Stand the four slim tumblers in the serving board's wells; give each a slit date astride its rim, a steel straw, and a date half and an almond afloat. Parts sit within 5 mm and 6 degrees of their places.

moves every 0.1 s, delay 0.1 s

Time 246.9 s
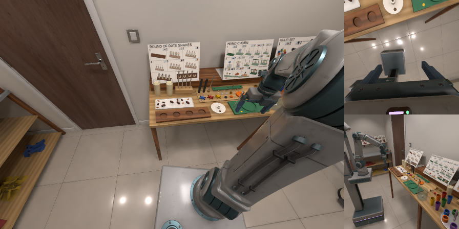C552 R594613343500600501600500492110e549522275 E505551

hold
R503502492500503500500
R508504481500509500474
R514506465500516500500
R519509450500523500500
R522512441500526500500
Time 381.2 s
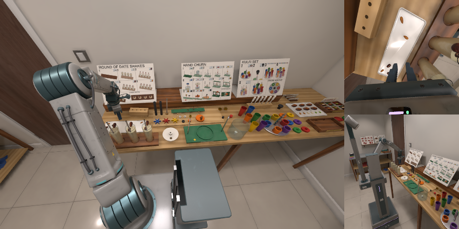C547 R407656387494600496546499411022e428547319 E405547

R466532510501541500500
R468531509501540500500
R471529507501537500500
R478522505501528500500
R485515503501518500500
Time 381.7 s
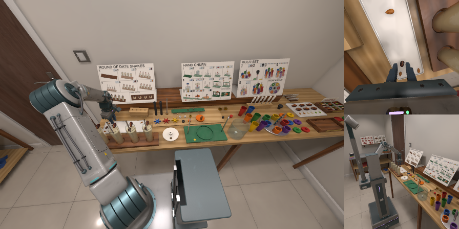C547 R389673392493600501474500403022e411562322 E405547

R493506502
R498502501500503500500
hold
hold
R500507499
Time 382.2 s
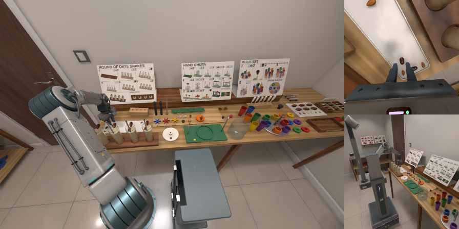C547 R385677393494600503458500409022e406567322 E405547

R500513499
R500516499
R500514500
R500510499
R500507499
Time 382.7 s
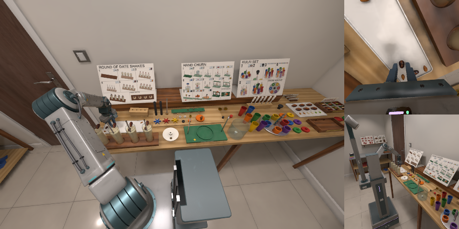C547 R385682392494600503458500409022e405570324 E405547

R500503500
R500501500500500500497
R499500500500500500496
hold
R500500500500500500497
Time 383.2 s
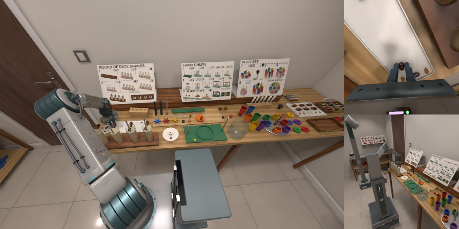C547 R385684392494600503458500409018e405571324 E405547

hold
R500500500500500500497
hold
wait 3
R501488500
R501475499500496500500
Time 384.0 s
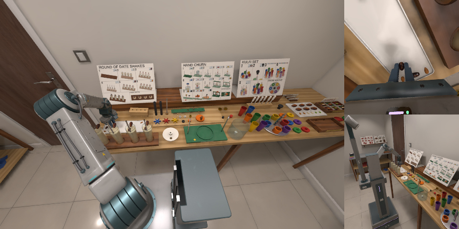C547 R385684392494600503458500409014e405571324 E405547

R503465494500483500500
R506463490500470500500e521470493
R508462488500463500500
R509462487500461500500
R508463485499461500500
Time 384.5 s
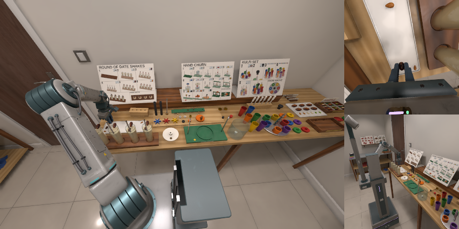C547 R387668389493600501494501400014e413558320 E405547

R509463484499460500500
R512464483499460500500
R513465481499461500500
R514469477499461500500
R516474474499460500500
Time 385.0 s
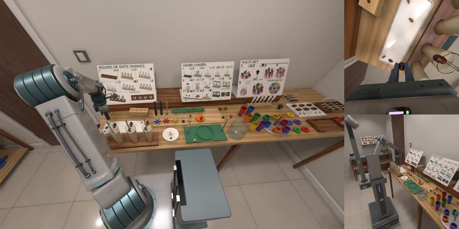C547 R393648380494600496563501422014e425544313 E405547

R520482470500460500500
R521490467500461500500
R521499468499463499500
R519504471499466499500
R514507479499474500500
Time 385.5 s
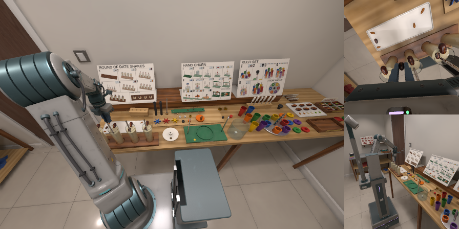C547 R403640364499600494599500483014e437534302 E405547

R508506487499483500500
R503504495500492500500
hold
R500500500500500500500
R500500500
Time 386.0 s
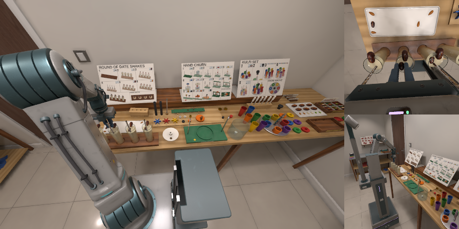C547 R407643358500600494599500511014e440532299 E405547

R500501500
R501503498
R501505496
R501506496
R500506497
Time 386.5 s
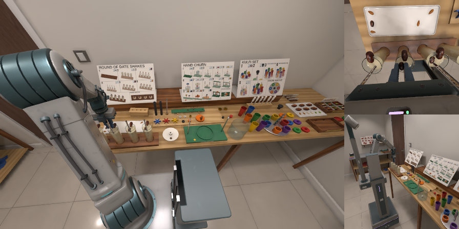C547 R408644357501600493599500511014e440532299 E405547

R500505499
R500503500
hold
R500500500500500500504
hold
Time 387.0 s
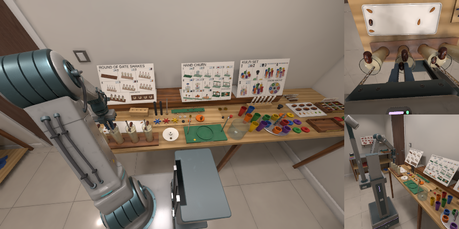C547 R408646357501600493599500511014e439532300 E405547

hold
hold
hold
R500493504
R498487510
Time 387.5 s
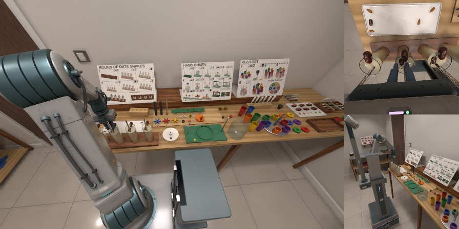C547 R408646357501600493599500511018e439532300 E405547

R489485519500502500500
R478488527500504500503
R467500532500506500500e482519525
R462515532500507500500e476526532
R463531529500508500500
